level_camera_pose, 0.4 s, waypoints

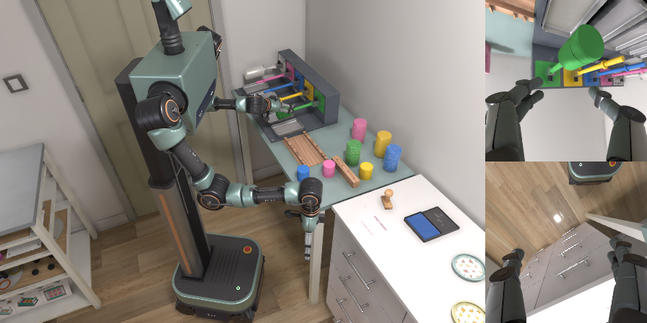R 123 1045 747, 0 100 0, 22 0 98, 126, tips 0 -75 146, 12 74 147, -12 74 147. L 104 951 1454, 60 46 66, -71 -8 70, 69, tips 0 44 145, 12 -43 146, -12 -43 147. Base. Camera 1976, -7 66 74, 99 10 0
R531761437500600500522500598126t500500500i500500500m500500500 L526738614560546566429492570069t500500500i500500500m500500500 B500500500

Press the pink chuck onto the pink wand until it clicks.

R531762436 L526738613560546566429492570069 B497509475
